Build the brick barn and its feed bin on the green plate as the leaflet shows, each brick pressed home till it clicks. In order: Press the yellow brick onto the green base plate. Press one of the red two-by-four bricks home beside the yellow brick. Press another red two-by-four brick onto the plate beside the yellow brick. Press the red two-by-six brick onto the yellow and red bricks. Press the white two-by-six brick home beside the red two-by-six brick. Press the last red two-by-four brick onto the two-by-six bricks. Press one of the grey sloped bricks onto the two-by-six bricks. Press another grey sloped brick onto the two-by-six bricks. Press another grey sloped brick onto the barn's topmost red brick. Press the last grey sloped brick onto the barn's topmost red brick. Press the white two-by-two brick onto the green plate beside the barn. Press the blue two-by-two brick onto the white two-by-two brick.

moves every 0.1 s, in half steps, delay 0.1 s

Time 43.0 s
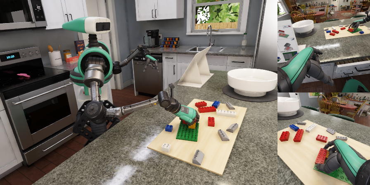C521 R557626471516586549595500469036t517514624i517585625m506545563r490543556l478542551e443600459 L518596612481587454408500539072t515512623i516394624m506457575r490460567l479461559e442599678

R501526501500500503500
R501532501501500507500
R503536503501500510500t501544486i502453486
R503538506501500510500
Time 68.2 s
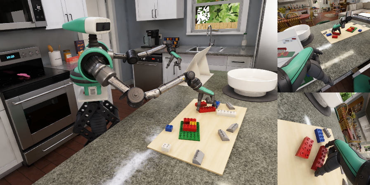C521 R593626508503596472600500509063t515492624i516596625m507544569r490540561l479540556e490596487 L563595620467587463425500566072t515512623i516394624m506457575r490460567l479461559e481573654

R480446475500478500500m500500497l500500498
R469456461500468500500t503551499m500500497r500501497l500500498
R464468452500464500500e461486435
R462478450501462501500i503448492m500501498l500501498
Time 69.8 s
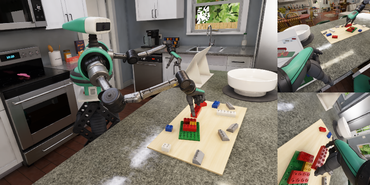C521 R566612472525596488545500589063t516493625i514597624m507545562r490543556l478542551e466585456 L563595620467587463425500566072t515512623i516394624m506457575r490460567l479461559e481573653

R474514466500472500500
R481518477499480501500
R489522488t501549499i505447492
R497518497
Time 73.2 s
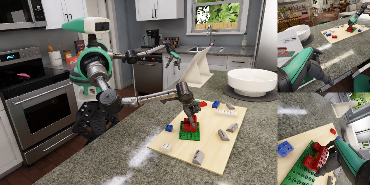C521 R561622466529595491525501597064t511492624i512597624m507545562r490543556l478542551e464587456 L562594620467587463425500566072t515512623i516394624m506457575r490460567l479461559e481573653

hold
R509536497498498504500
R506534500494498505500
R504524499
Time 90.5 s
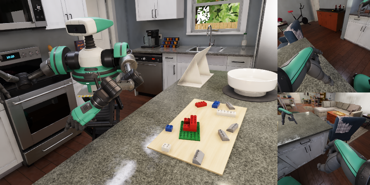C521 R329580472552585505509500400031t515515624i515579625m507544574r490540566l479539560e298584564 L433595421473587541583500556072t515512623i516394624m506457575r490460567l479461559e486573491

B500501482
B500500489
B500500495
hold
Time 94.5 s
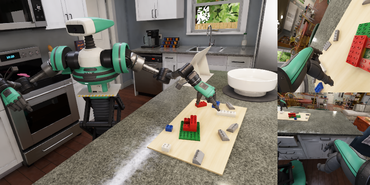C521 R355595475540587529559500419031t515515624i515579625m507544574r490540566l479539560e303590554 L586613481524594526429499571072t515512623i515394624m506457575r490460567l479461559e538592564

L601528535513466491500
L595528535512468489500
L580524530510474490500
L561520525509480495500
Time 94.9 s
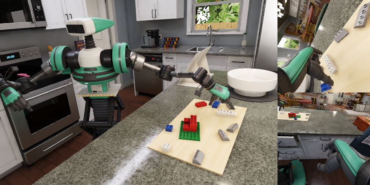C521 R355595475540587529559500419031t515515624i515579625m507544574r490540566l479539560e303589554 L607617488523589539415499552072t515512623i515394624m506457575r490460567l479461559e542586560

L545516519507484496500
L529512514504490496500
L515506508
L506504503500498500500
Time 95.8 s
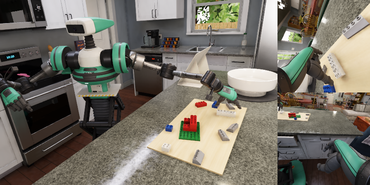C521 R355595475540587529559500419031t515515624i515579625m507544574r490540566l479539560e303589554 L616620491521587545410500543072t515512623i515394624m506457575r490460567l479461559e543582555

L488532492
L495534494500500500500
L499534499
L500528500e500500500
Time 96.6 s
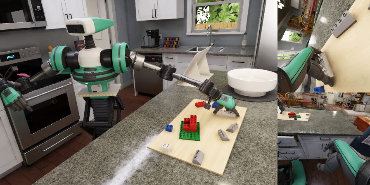C521 R355595475540587529559500419031t515515624i515579625m507544574r490540566l479539560e303589554 L614630490522586545410500543073t514514622i515394623m506457575r490460567l479461559e542584554

L501508501t502498501
hold
L500506503t502490503i500508503m500500499
L500496503i500509503m500500498r500499498l500499499
L501486501m500500497
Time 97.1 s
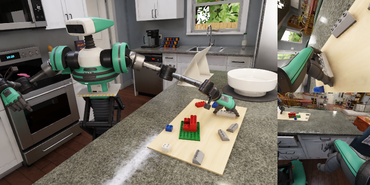C521 R355595475540587529559500419031t515515624i515579625m507544574r490540566l479539560e303589554 L614630490521587545410500543072t514512623i515394624m506456574r490460566l479461559e542584554

L501486501t500493502r500499498l500499498
Lt499492502i500508502r500500498
Lt499490503i501509503m500500499
L499494499t499488503i500509503m500500498r500500498l500500499
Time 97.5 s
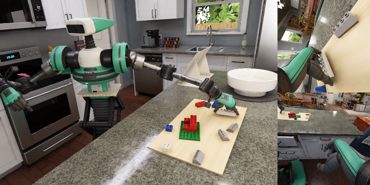C521 R355595475540587529559500419031t515515624i515579625m507544574r490540566l479539560e303589554 L614629490521587545410500543070t514512623i515396624m506456572r490460564l479460557e543584555

L499476499t500487503i500510503
L492458497500504500500
L472452490500518500500t500492503i500506502
L451456485500530500500
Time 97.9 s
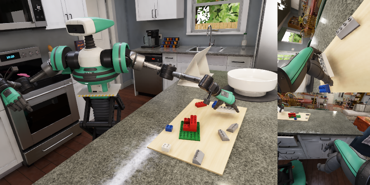C521 R355595475540587529559500419031t515515624i515579625m507544574r490540566l479539560e303589554 L612623489523587545411500545070t514512623i515396624m506456570r490460562l479460556e543583555

L440464482500536500500t500491502i500507502
L434470482501538499500t500489503i500508503
L434476482501540499500t500488503i500510503e492514535
L436480481501540501500e492510532
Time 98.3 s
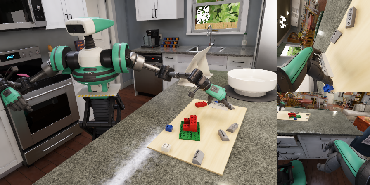C521 R355595475540587529559500419031t515515624i515579625m507544574r490540566l479539560e303589554 L600615485535586537426501567070t514512623i515396624m506456570r490460562l479460556e541587563

L436484481501540501500t500486503i500512503l500500499e490512528
L437484479500540500500t500484504i500513503r500499499e491512525
L436488481500538500500i500514503m500500499e491512522
L436488481499538501500t500483504i500515504e491510522
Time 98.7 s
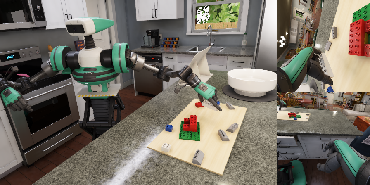C521 R355595475540587529559500419031t515515624i515579625m507544574r490540566l479539560e303589554 L587612481544586526449500586069t514511623i515397625m506456570r490459562l478460556e539590569

L436492481500540503500t501481504i500516504r500500499
L438494481501540501500
L438496481500538500500t501480504i500519504m500500499
L438500481500538500500t500477505i500519504l501500499
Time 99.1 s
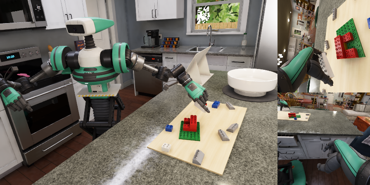C521 R355595475540587529559500419031t515515624i515579625m507544574r490540566l479539560e303589553 L573610476549586512477500597070t514512623i515397625m506456569r490459561l478460555e537592573

L438502481500540500500t500475505i500519504
L437502482500540500500t500472505i500520504r499500499
L440504482500538503500t501471505i500520503m500500499l500499499
L445508482500536503500t502470505i501521503
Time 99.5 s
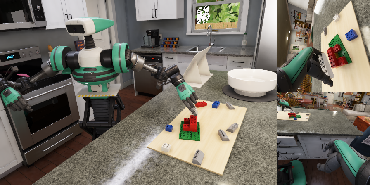C521 R355595475540587529559500419031t515515624i515579625m507544574r490540566l479539560e303589554 L560611471551586497505500600070t513512623i515399625m506456568r490459560l479460555e536593576

L457522486500528500500t502470504i501523503r500499499e498498510
L469534490500520500500i500526504e497498511
L483534497t501472504i500528504m500499499
L494528500500504500500t501471503i501529504r500500499
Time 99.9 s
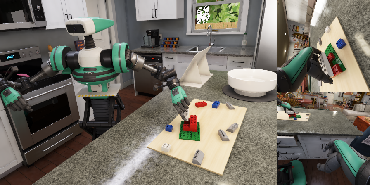C521 R355595475540587529559500419031t515515624i515579625m507544574r490540566l479539560e303589554 L551616468549586488524499597066t514508624i515397625m506456567r490458559l478459554e535593578

L500516500t501469503i501531503l500500499
L503504500499500501500t501466503i501531503m500500499
Lt501465503i501532503
hold
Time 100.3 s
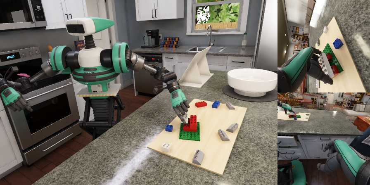C521 R355595475540587529559500419031t515515624i515579625m507544574r490540566l479539560e303589554 L551619468548587488525500597066t514509624i516400625m506456566r490458559l478459553e535593579

Lt501463503i501533503r500499499
Lt501462502i501535502m500500499
Lt502461502i501537502l500499499
Lt502460502i501538502r500500499
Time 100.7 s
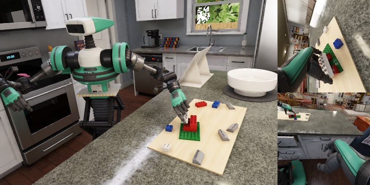C521 R355595475540587529559500419031t515515624i515579625m507544574r490540566l479539560e303589554 L551619468548587488525500597065t514508624i516400625m506456565r490458558l478459553e535593579

L499500499t502459502i501538502
L502506493501500499500t502457501i501540501m500500499
L508512488
L508514488t503455501i501542501r500499499l501500499
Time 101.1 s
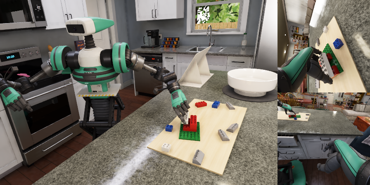C521 R355595475540587529559500419031t515515624i515579625m507544574r490540566l479539560e303589554 L551620467549586488525499597065t513508624i516400625m506456564r490458557l478458552e535593578

L505514490t503454500i502543500
L503512494t503453500i502545500m500499499
L501508499
L501504499
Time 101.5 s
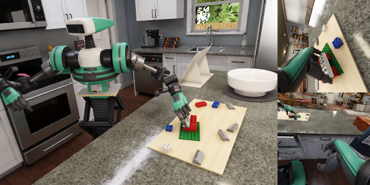C521 R355595475540587529559500419031t515515624i515579625m507544574r490540566l479539560e303589554 L552622465549586488525499597064t514507624i515400625m506455563r490457556l479458551e535593576

L503504497
L504504496
hold
L500504500
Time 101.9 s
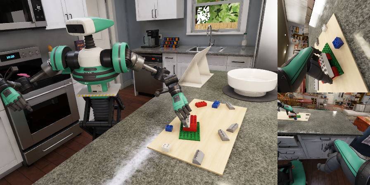C521 R355595475540587529559500419031t515515624i515579625m507544574r490540566l479539560e303589554 L553623465549586488525500597065t514507624i515400625m506455563r490457556l479458551e535593576

hold
L500504503
hold
hold
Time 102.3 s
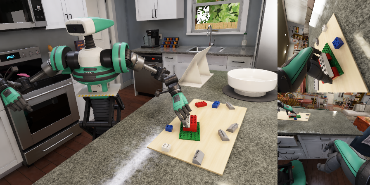C521 R355595475540587529559500419031t515515624i515579625m507544574r490540566l479539560e303589554 L553623465549586488525500597064t513507624i515400625m506455563r490457556l479458551e535593576

hold
L501502501501500501500
L501500504503500503500
L503500506503500503500
L503502506501500504500
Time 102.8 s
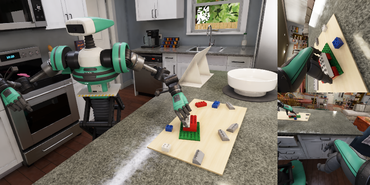C521 R355595475540587529559500419031t515515624i515579625m507544574r490540566l479539560e303589554 L553622466548587488525499597064t513507624i515400625m506455563r490457556l479458551e535593576

hold
L500504500
L500504500
hold
hold
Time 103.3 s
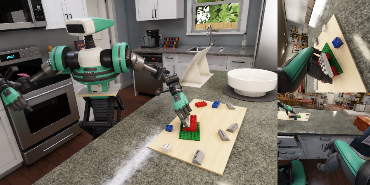C521 R355595475540587529559500419031t515515624i515579625m507544574r490540566l479539560e303589554 L553623466546588488525500597064t513507624i515400625m506455563r490457556l479458551e535593577

L500512500
L500520500500500503500
L501526499503500503500
L504532499506500500500
L509534497509500497500
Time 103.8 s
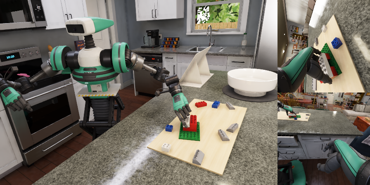C521 R354595476540587529559500419031t515515624i515579625m507544574r490540566l479539560e303589554 L552624466546588488525500597065t512507624i514400625m506455563r490457556l479458551e535594577

L513538496510500499500
L513536496507500502500
L510536499501500504500
L506536500496500504500
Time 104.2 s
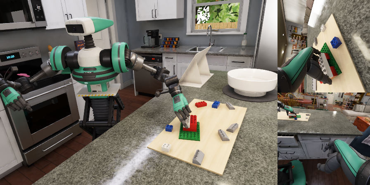C521 R354595476540587529559500419031t515515624i515579625m507544574r490540566l479539560e303589554 L552624466547588489525499597065t511508624i512400625m506455563r490457556l479458551e536593576

L503534503493500504500
L501534501496500504500
Lt508453500
L506534497507502502500
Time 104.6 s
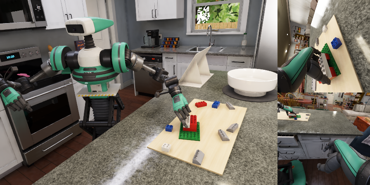C521 R354595476540587529559500419031t515515624i515579625m507544574r490540566l479539560e303589554 L552625466546588485524505597064t506507623i512400625m506455563r490457556l479458551e533595578

L509532497511502500500
L507522499
L506512497
L504506499
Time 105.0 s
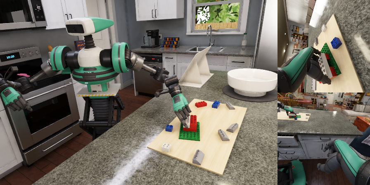C521 R354595476540587529559500419031t515515624i515579625m507544574r490540566l479539560e303589554 L552624466546588487524501597064t509506624i512400625m506455563r490457556l479458551e534594577

L503500500503502500500
L501500499
hold
hold
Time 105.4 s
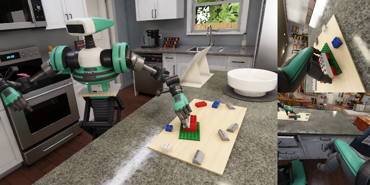C521 R355595475540587529559500419031t515515624i515579625m507544574r490540566l479539560e303589554 L553624466545588487525501597064t513506624i514400625m506455563r490457556l479458551e535594577

Lt501477503i501523504
L500500500t499500500i500501500
Lt500501500i500500501
L500498500t500501500i500501500
L500484500i501500500
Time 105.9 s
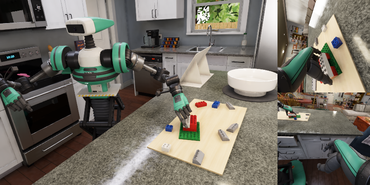C521 R355595475540587529559500419031t515515624i515579625m507544574r490540566l479539560e303589554 L553624466545588488525500597069t512510623i514397624m506455563r490457556l479458551e535594577

L500468500t500499500i500499500
L499466499t501502499i501497499m500501504r500502503l500501501
L499474499t502503499m500500506r500501504l500502505
L500488500m500500506r500501504l500501504
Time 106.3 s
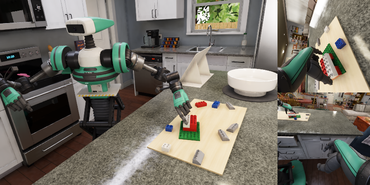C521 R355595475540587529559500419031t515515624i515579625m507544574r490540566l479539560e303589554 L553618466545588488525500597070t513510623i515395624m506455565r490458558l478459552e536593576

Lm500500506l500501503
Lm500501505r500502504l500500502
Lm500501504
Lr500502503l500500502
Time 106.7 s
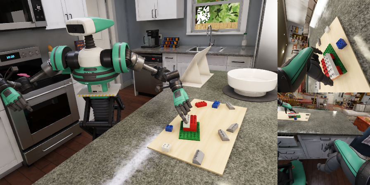C521 R355595475540587529559500419031t515515624i515579625m507544574r490540566l479539560e303589554 L553617466545588488525500597072t514512623i515394623m506456573r490460563l478460556e536593576

Lr500500502
Ll500500502
Lr500499501
Ll501500501
Lr500500501l501501501
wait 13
L501484504500496503500t501489502i500512502
